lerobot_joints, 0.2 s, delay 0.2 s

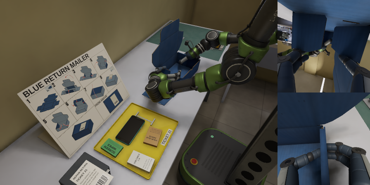R joints -8 -10 84 53 -47 48, 505 -101 25, 66 3 -75, 10 -99 5, 5, tips 0 -11 127, 12 11 129, -12 11 128. L joints 20 1 58 92 -70 150, 438 107 87, -3 -99 -11, 100 -2 -9, 79, tips 0 48 146, 12 -47 147, -12 -47 147. Torso joints 708. Base. Camera 13 850 667, 50 -56 -66, -74 -67 1
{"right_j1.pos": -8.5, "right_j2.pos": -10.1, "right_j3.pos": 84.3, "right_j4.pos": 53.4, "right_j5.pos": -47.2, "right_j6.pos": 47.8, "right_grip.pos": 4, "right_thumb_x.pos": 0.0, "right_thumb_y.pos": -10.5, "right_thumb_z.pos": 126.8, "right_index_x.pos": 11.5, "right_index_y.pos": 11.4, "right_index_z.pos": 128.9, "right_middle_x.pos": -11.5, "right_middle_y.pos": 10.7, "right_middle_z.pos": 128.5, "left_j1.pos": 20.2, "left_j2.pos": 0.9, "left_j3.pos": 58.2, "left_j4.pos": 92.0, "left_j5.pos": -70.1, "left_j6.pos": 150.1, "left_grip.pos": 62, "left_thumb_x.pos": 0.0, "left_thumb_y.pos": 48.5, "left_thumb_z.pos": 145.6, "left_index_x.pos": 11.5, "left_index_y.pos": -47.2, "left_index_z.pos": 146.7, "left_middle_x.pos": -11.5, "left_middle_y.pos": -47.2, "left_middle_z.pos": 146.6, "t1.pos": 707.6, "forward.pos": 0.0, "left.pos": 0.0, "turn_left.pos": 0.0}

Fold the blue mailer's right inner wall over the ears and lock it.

{"right_j1.pos": -8.7, "right_j2.pos": -8.5, "right_j3.pos": 79.1, "right_j4.pos": 55.4, "right_j5.pos": -45.0, "right_j6.pos": 44.2, "right_grip.pos": 0, "right_thumb_x.pos": 0.0, "right_thumb_y.pos": -7.1, "right_thumb_z.pos": 125.5, "right_index_x.pos": 11.5, "right_index_y.pos": 8.4, "right_index_z.pos": 128.7, "right_middle_x.pos": -11.5, "right_middle_y.pos": 7.9, "right_middle_z.pos": 127.7, "left_j1.pos": 20.1, "left_j2.pos": 1.3, "left_j3.pos": 57.1, "left_j4.pos": 90.7, "left_j5.pos": -68.8, "left_j6.pos": 151.0, "left_grip.pos": 69, "left_thumb_x.pos": 0.0, "left_thumb_y.pos": 55.7, "left_thumb_z.pos": 144.8, "left_index_x.pos": 11.5, "left_index_y.pos": -48.7, "left_index_z.pos": 147.5, "left_middle_x.pos": -11.5, "left_middle_y.pos": -48.1, "left_middle_z.pos": 146.6, "t1.pos": 705.2, "forward.pos": 0.1, "left.pos": 0.1, "turn_left.pos": 0.0}
